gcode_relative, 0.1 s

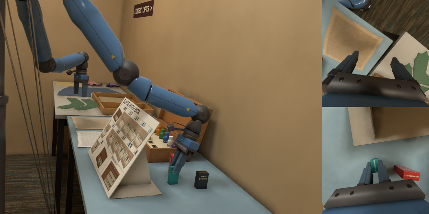R 399 -527 887, -34 10 -93, 29 96 0, 19. L 490 430 981, 0 0 -100, 0 100 0, 94. Base. Camera -420 -1286 1344, 67 72 -20, 74 -66 11

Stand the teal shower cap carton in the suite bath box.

T1 G91 G1 X0.8 Y-0.7 Z5.0 A0.0 B0.0 C0.0 S18.2
